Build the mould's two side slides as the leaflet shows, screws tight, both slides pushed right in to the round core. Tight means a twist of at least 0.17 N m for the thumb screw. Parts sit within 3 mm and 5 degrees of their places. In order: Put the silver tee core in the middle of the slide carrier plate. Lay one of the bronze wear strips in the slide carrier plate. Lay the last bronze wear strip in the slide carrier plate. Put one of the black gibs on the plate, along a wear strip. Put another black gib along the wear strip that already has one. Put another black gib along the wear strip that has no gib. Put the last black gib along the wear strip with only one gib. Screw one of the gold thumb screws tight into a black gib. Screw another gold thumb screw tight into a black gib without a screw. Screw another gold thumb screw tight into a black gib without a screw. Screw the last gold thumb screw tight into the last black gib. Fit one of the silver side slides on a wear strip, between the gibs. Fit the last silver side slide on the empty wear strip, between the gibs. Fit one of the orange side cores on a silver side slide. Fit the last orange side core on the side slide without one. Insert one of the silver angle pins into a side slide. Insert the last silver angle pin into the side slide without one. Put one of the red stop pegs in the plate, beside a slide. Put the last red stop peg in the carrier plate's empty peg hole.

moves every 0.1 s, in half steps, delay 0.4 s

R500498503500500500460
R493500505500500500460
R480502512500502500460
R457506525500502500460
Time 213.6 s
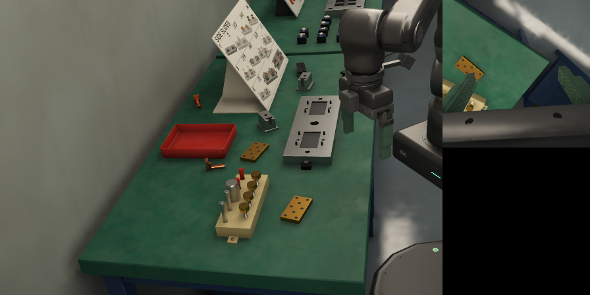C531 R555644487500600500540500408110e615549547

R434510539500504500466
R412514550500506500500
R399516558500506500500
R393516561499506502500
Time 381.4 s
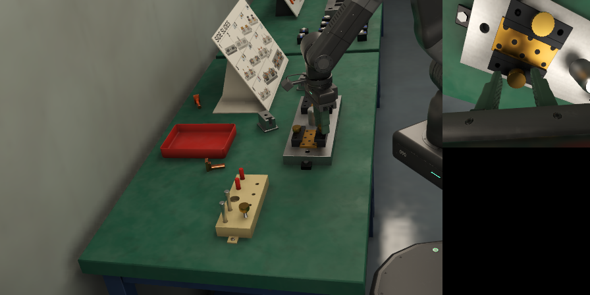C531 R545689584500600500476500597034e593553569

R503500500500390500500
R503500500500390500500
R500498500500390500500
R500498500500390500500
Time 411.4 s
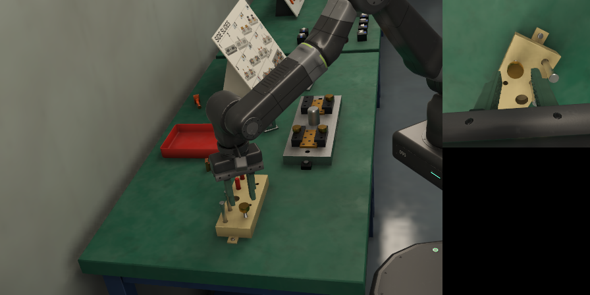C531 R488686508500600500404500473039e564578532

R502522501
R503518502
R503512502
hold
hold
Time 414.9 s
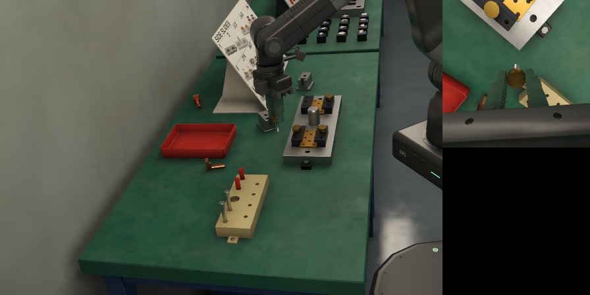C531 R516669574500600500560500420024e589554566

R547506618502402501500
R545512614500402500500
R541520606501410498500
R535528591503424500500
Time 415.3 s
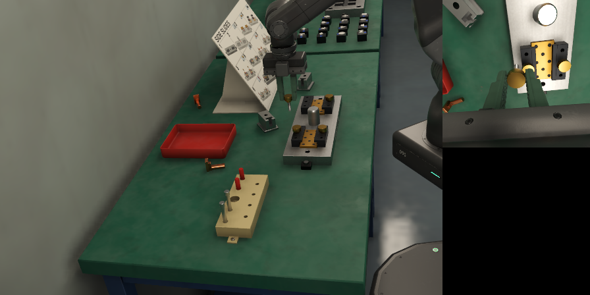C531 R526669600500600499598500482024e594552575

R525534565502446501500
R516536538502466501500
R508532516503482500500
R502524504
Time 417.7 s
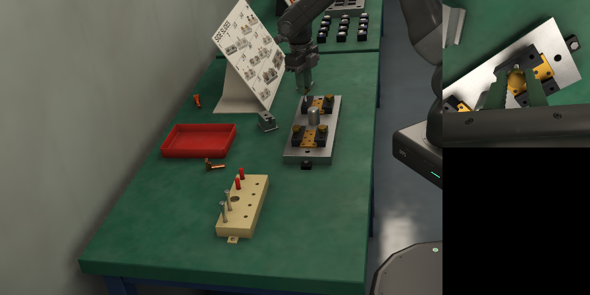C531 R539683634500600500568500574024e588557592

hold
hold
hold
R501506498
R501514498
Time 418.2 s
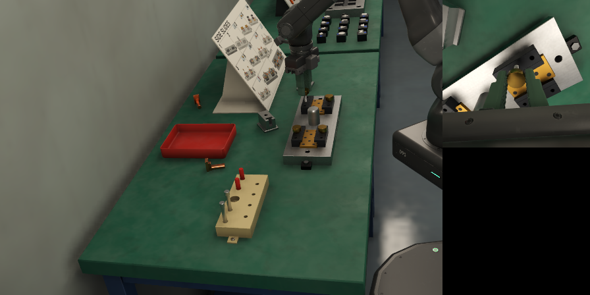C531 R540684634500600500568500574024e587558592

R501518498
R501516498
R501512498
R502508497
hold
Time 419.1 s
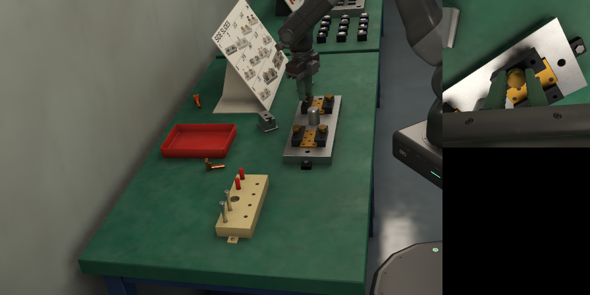C531 R540688634500600500568500574024e584559594

R500502497500618500500
R500502497500620500500
R500502497500620500500
R500502497500620500500
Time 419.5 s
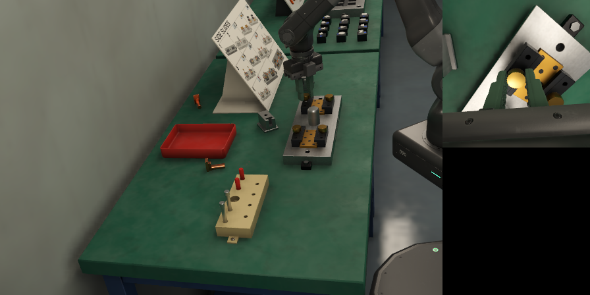C531 R540688635500600500594500535024e584559594

R500502497500618500500
R500502497500618500500
R500502497500620500500
R500502497500620500500
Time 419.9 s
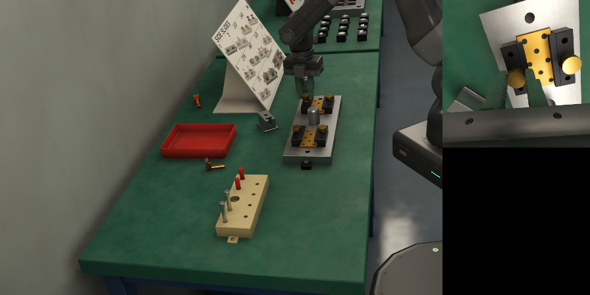C531 R540688634500600500586500449024e584559594

R500502497500620500500
R500502497500618500500
R500502497500618500500
R500502497500620500500
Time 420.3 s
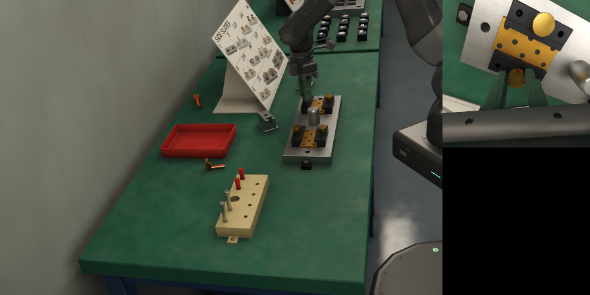C531 R540688634500600500515500401024e584559594

R500502497500620500500
R500502497500618500500
R500502497500618500500
R500502497500620500500
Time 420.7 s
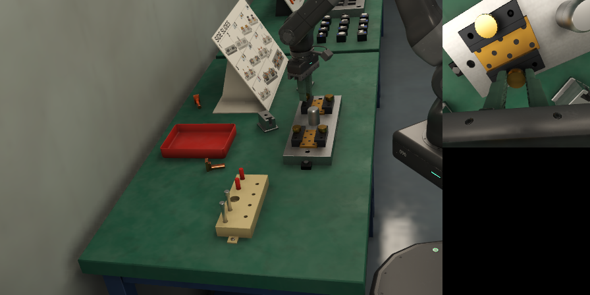C531 R540688634500600500432500426024e584559594

R500500497500620500500
R500500497500620500500
R500500497500620500500
R500500497500618500500
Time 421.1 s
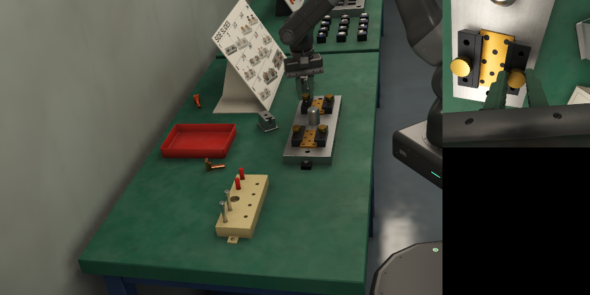C531 R540688634500600500400500506024e584559594

R500500497500618500500
R500500497500620500500
R500500497500612500500
R500500497500570500500
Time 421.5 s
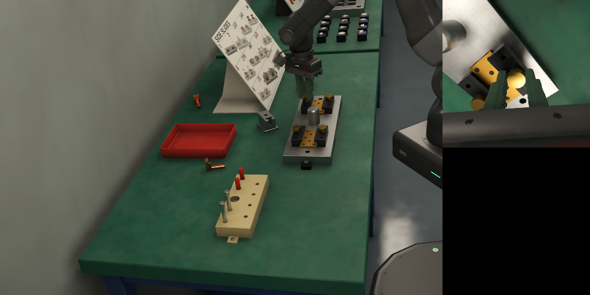C531 R540689634500600500443500582024e584559594

hold
hold
hold
R500500497500502500514
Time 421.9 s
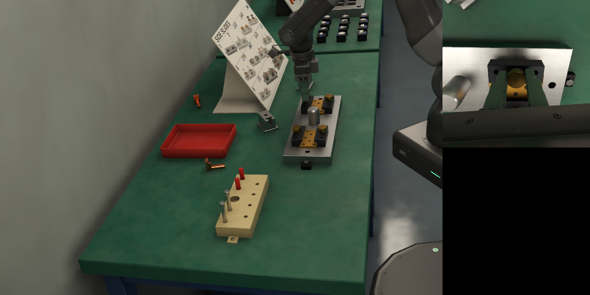C531 R540689634500600500521500598024e584559594

R500500497500500500510
R500500497500500500500
R501500498
R503498500500474500500
R503498500500426500500
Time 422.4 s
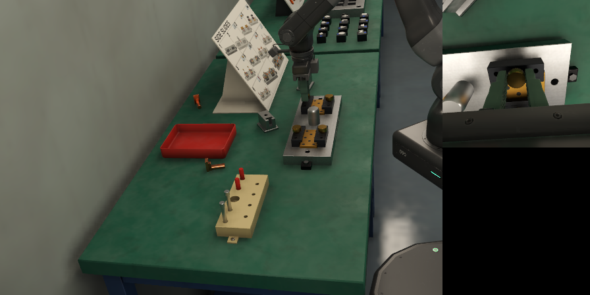C531 R540689634500600500525500597024e584559594

R501498498500394500500
R501498498500384500500
R501500498500382500500
R501500498500382500500
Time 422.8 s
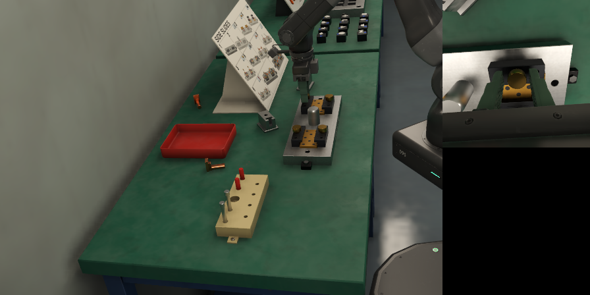C531 R540689634500600500518500598034e584560594

R501498498500382500500
R501498498500382500500
R503500500500382500500
R503500500498382499500
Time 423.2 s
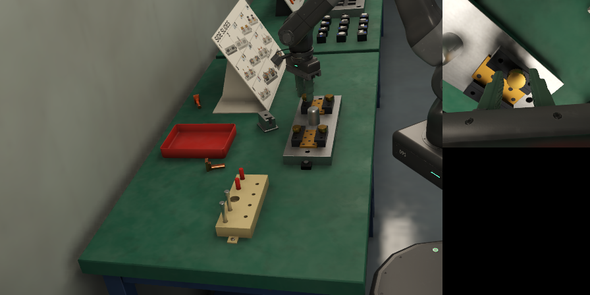C531 R540689634500600500438500579034e584559593

R501498498498382499500
R501498498500382500500
R501498498500382500500
R501498498500382500500
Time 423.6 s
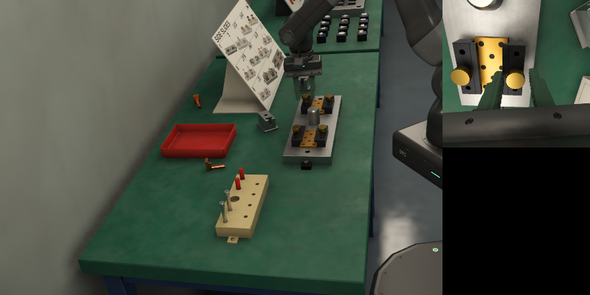C531 R540689634500600501400500501034e584559593

R501500498500382500500
R501500498500382500500
R501498498500382500500
R501498498500382500500
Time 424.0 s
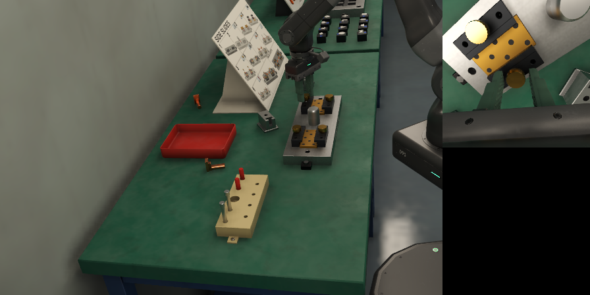C531 R540689634500600500436500423034e584559594

R501498498500382500500
R501500498500382500500
R501500498500382500500
R501498498500382500500
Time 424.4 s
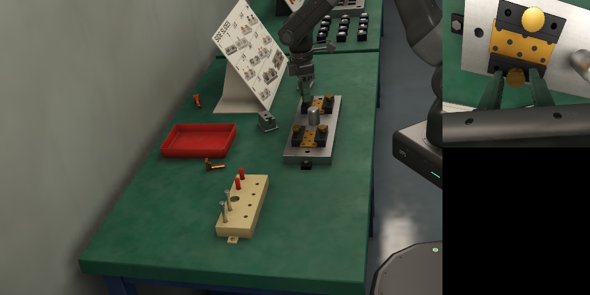C531 R540689634500600500520500402034e584560594

R503498500500382500500
R503498500500382500500
R501500498499382502500
R501500498499382502500
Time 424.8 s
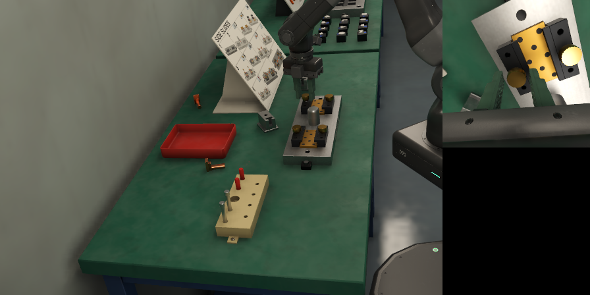C531 R539689634500600500589500454034e584560594

R501498498500408500467
R501498498500456500500
hold
hold
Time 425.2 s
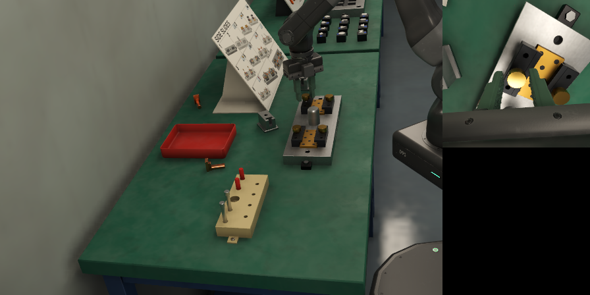C531 R540689634500600500591500541034e584560594

hold
hold
R500498497500526500500
R500498497500574500500
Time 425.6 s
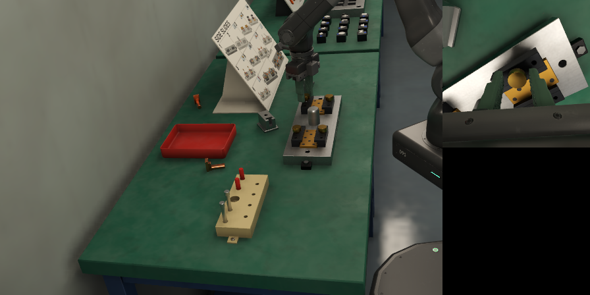C531 R540689634500600500567500574030e584560594

R500498497502608501500
R500498497500618500500
R500498497500618500500
R500498497500620500500
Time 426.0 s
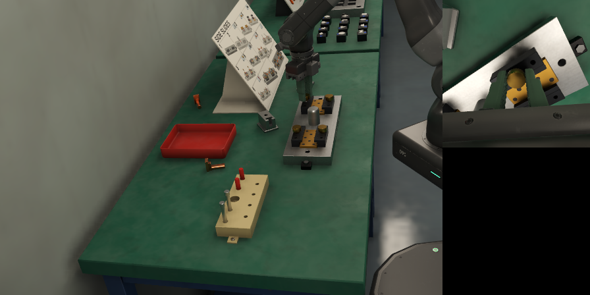C531 R540689634500600500572500569024e584560594

R500498497500620500500
R500498497500620500500
R500498497500620500500
R500498497500620500500
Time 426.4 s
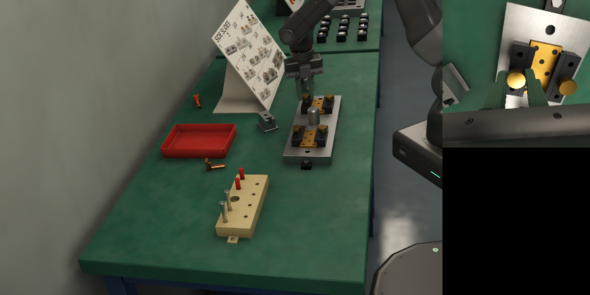C531 R540689634500600500600500493024e584559594

R500498497500620500500
R500498497500620500500
R500498497500618500500
R500500497500618500500
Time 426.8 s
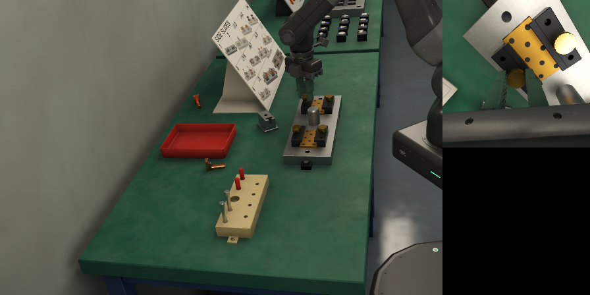C531 R540689634500600500557500418024e584559594

R500500497500620500500
R500500497500620500500
R500500497500620500500
R500500497500620500500
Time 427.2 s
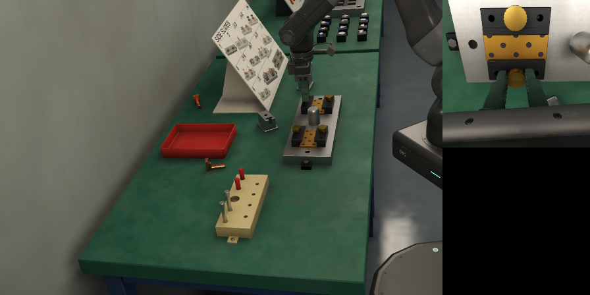C531 R540689634500600500472500404024e584559594

R500500497500620500500
R500500497500620500500
R500500497500620500500
R500500497500620500500
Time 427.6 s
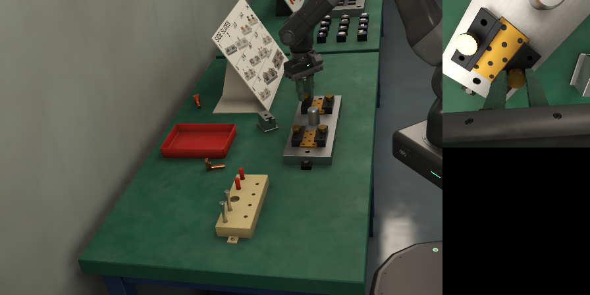C531 R540689634500600500408500462024e584560594

R500500497500620500500
R500500497500620500500
R500500497500620500500
R500500497500620500500
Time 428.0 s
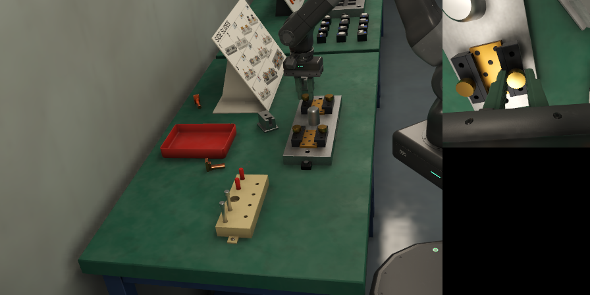C531 R540689634500600500412500548024e584560594

R500500497500592500500
R500500497500546500500
hold
hold
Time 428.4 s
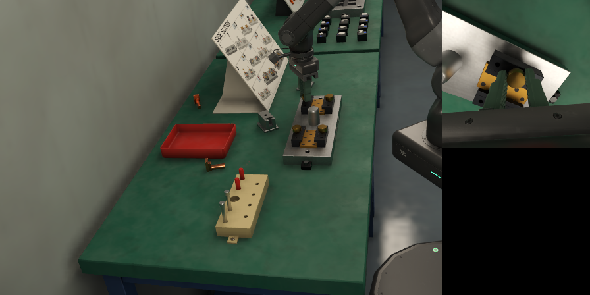C531 R540689634500600500482500598024e584560594

R500498497500500500515
R500498497500500500509
hold
hold
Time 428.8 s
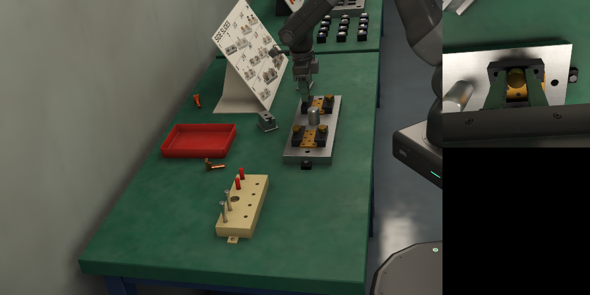C531 R540689634500600500524500597024e584560594

hold
hold
R503500500500492500500
R503500500500452500500
R501500498500408500500
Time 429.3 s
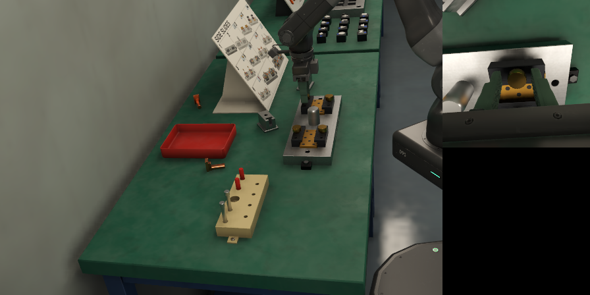C531 R539689634500600500524500597034e584560594

R501498498500386500500
R501498498500382500500
R501498498499382502500
R501500498499382502500
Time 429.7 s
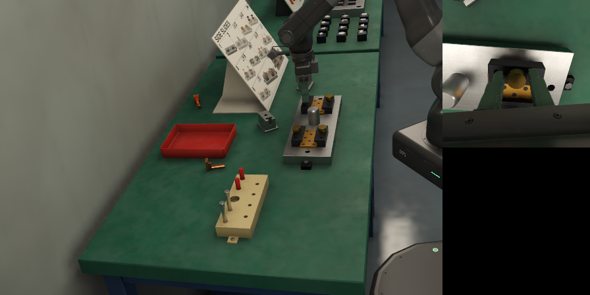C531 R540689634500600500499500600033e584560594

R503498500500382500500
R503498500500382500500
R501498498500382500500
R501500498500382500500
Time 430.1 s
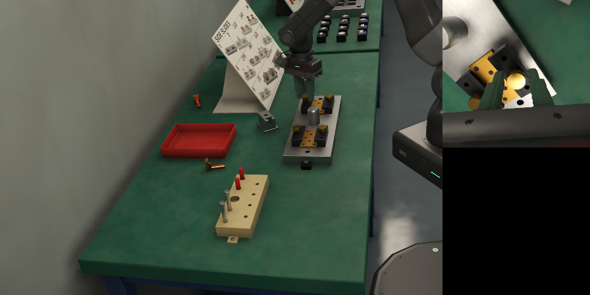C531 R539689634500600500422500562033e584560594

R501500498500382500500
R501500498500382500500
R501498498500382500500
R501498498500384500500
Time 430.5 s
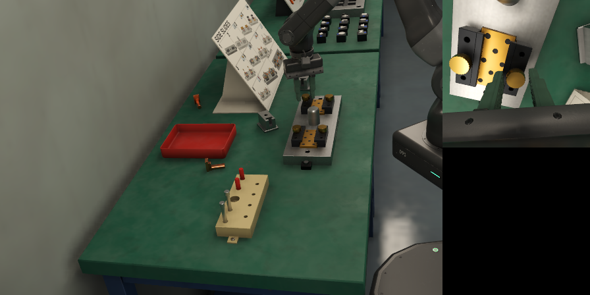C531 R540689634500600500402500478033e584560594

R501498498500384500500
R501498498500382500500
R501500498500382500500
R501500498500382500500
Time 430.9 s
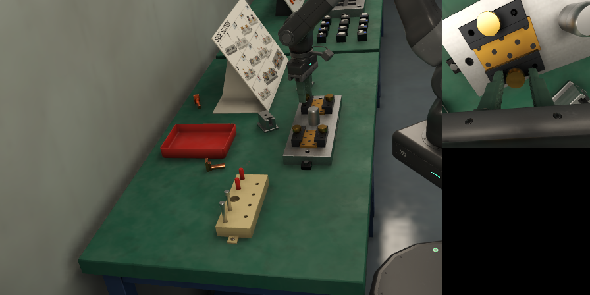C531 R540689634500600500456500410033e584560594

R501498498500382500500
R503498500500382500500
R503498500500382500500
R501498498499382502500
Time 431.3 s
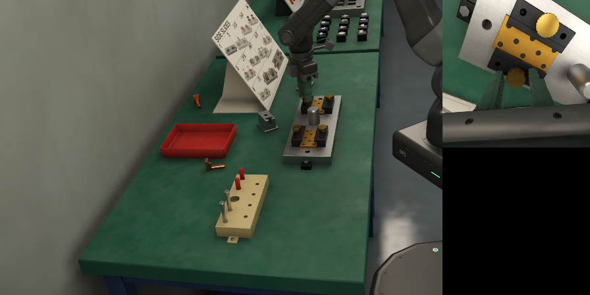C531 R540689634500600500542500409033e584560594

R501498498499382502500
R501500498502382501500
R501500498502382501500
R501498498500392500467
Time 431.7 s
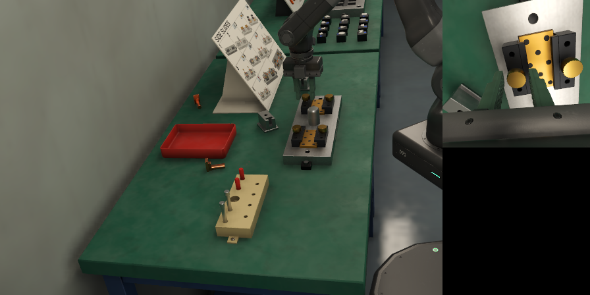C531 R540689634501600500597499476033e583560594

R503498500500432500500
hold
hold
R501498498500500500500
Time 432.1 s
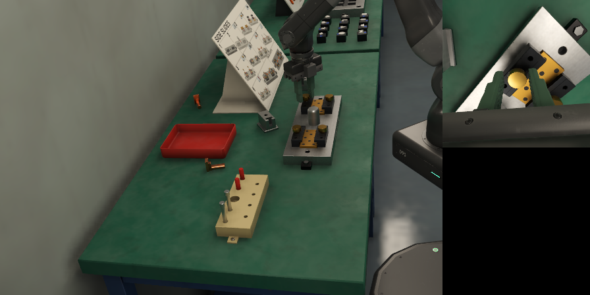C531 R540689634500600500580500560033e584560594

hold
R500500497500508500500
R500500497500550500500
R500500497500594500500
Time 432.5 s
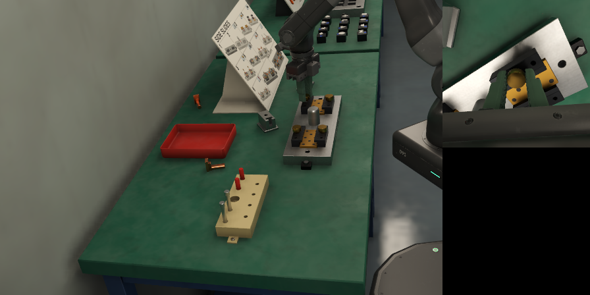C531 R540689634500600500567500574024e584560594

R500500497500614500500
R500500497500618500500
R500500497500620500500
R500500497500620500500
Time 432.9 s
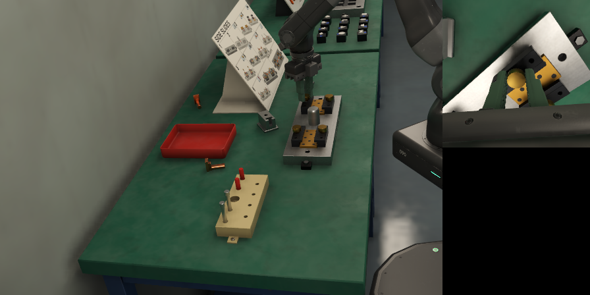C531 R540689634500600500583500555024e584560594

R500500497500620500500
R500500497500620500500
R500500497500620500500
R500500497500620500500
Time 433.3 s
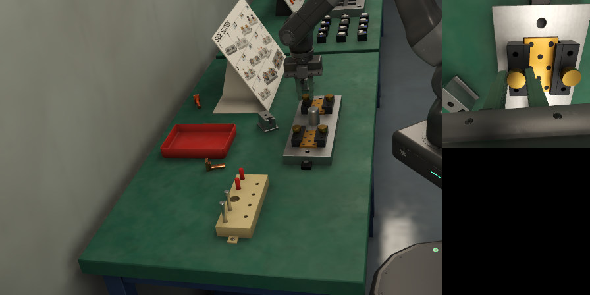C531 R540689634500600500596500471024e584560594

R500500497500620500500
R500500497500618500500
R500500497500618500500
R500500497500620500500
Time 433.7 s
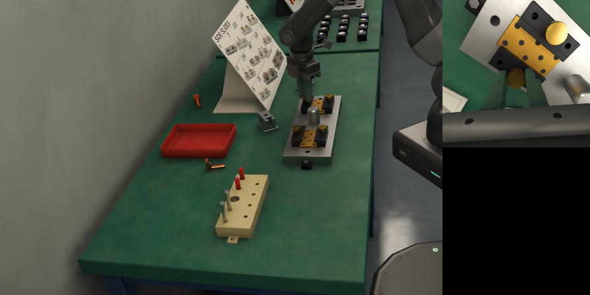C531 R540689634500600500537500407024e584560594

R500500497500620500500
R500500497500620500500
R500500497500620500500
R500500497500620500500
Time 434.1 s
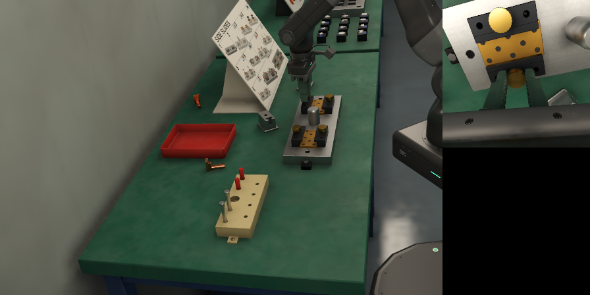C531 R540689634500600500452500413024e584560594

R500500497500620500500
R500500497500618500500
R500500497500618500500
R500500497500620500500
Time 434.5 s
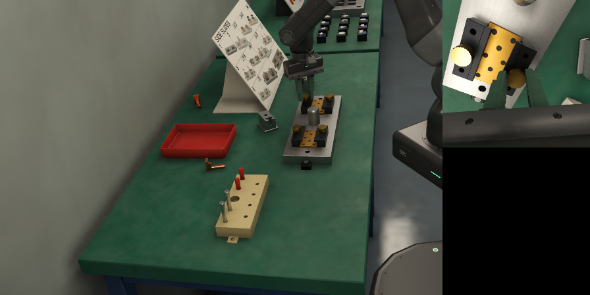C531 R540689634500600500401500483024e584560594

R500500497500620500500
R500500497500620500500
R500500497500620500500
R500500497500612500500
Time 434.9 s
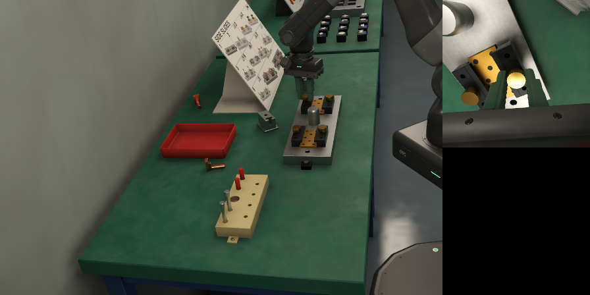C531 R540689634500600500425500566024e584560594

R500500497500570500500
hold
hold
R500500497500502500500
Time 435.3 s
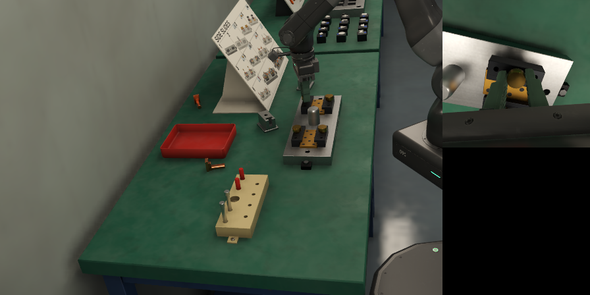C531 R540689634500600500504500600024e584560594

hold
hold
R500500497500500500515
R500500497500500500509
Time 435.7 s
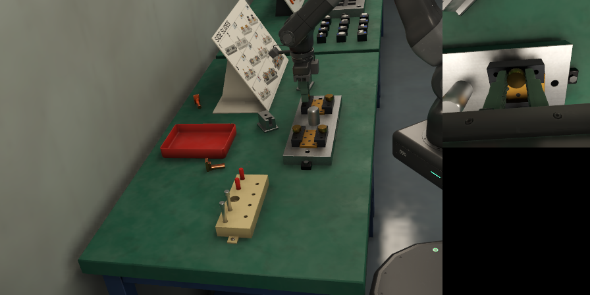C531 R540689634500600500523500597024e584560594

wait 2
R501498498500492500500
R503498500500452500500
R503498500500408500500
R501500498500386500500
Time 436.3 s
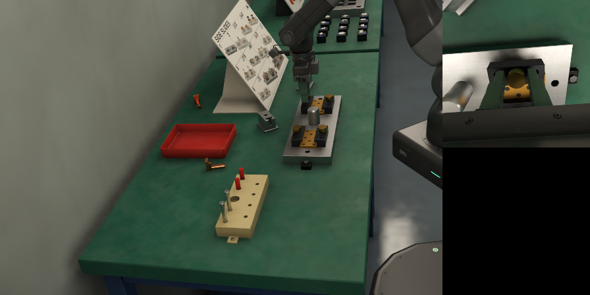C531 R540689634500600500524500597033e583560594

R501500498500382500500
R501498498500382500500
R501498498500382500500
R501498498500382500500
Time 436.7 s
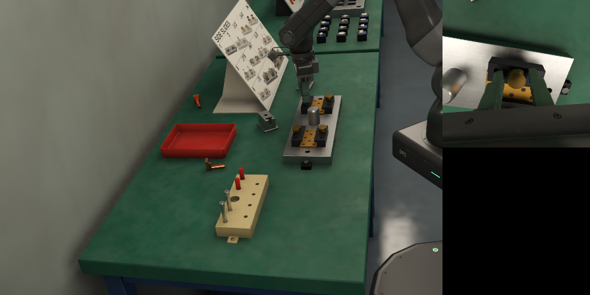C531 R540689634500600500488500599033e584560594

R501500498500382500500
R501500498500382500500
R503498500500382500500
R503498500500382500500
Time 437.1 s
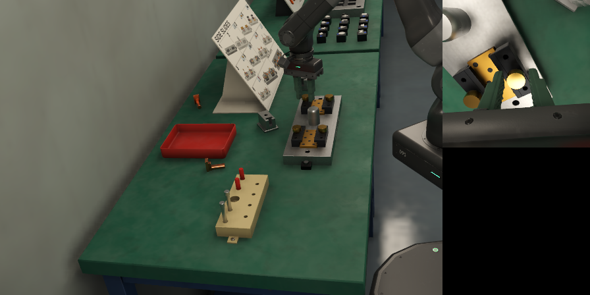C531 R540689634500600500415500553033e583560594

R501498498500382500500
R501500498500382500500
R501500498500384500500
R501498498500384500500
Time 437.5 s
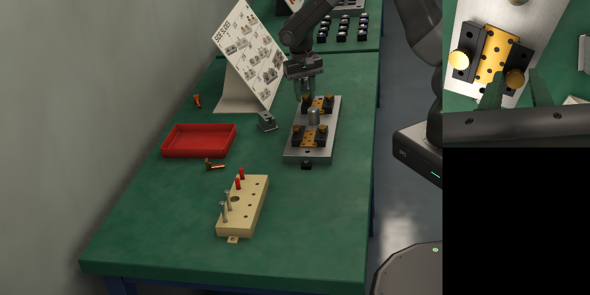C531 R540689634500600500406500467033e584560594

R501498498500382500500
R501498498500382500500
R501500498500382500500
R501500498502382501500
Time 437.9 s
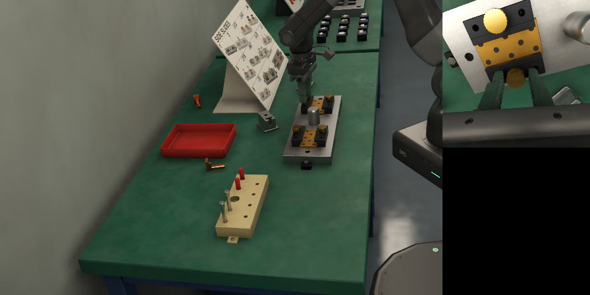C531 R540689634500600500466500406033e583560594

R501498498502382501500
R501498498500382500500
R501498498500382500500
R503498500500382500500
